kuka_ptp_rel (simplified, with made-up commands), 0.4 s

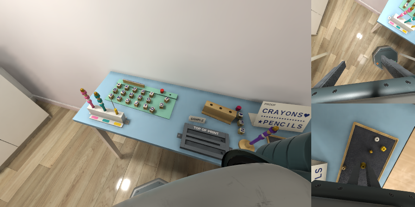R joints 98 137 -106 85 -96 79 -116, -32 -831 70, 0 0 -100, -91 42 0, 20. L joints 116 77 -86 118 -70 113 -135, 423 455 390, 0 0 -100, 0 -100 0, 128. Torso joints 842. Base. Camera 120 -27 652, 57 -21 -80, -35 -94 0

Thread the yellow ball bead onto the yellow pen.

R: PTP_REL {A1 -4.62, A2 -1.12, A3 9.39, A4 15.44, A5 2.48, A6 6.70, A7 9.02}
R: GRIP(15.3)
L: PTP_REL {A1 -0.03, A2 0.02, A3 -0.03, A4 0.10, A5 -0.03, A6 -0.07, A7 0.05}
